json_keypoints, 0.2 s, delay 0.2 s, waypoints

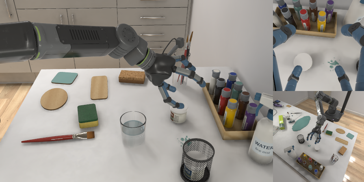R 764 111 930, 77 9 -63, -36 -76 -55, 110, tips 0 -63 147, 63 0 147, 0 63 146, -63 0 147. Camera 600 -590 1375, 1 84 -55, 100 -2 -1
{"arm": {"points": [671.2, 100.0, 1005.7, 787.0, 160.1, 965.6, 740.2, 61.7, 894.3], "thumb": [0.0, -62.8, 147.0], "index": [62.5, 0.0, 146.8], "middle": [0.1, 63.5, 146.5], "ring": [-63.3, 0.0, 146.5]}}

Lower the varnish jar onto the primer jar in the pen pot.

{"arm": {"points": [663.2, 144.8, 971.7, 773.4, 214.8, 931.6, 735.3, 112.6, 860.3], "thumb": [0.0, -62.8, 146.9], "index": [63.3, 0.0, 146.7], "middle": [0.2, 63.1, 146.5], "ring": [-63.4, -0.2, 146.6]}}
